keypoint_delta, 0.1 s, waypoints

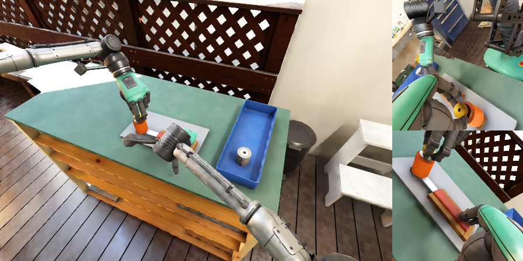R -59 494 354, 0 100 2, 8 -2 100, 96, tips 15 -12 123, 21 106 124, 4 108 125, -13 107 122, -28 104 102. L -205 440 479, 0 100 0, -66 0 75, 21, tips 16 -28 124, 24 -63 126, 6 -64 125, -10 -42 56, -22 -42 51. Base. Camera 541, -1 74 68, 100 1 0

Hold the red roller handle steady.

R501503501499498495499502495t500500500m500498501 L501501500515500493483500506t501486496i499508498m500506498r500500500l500500500 B499500500
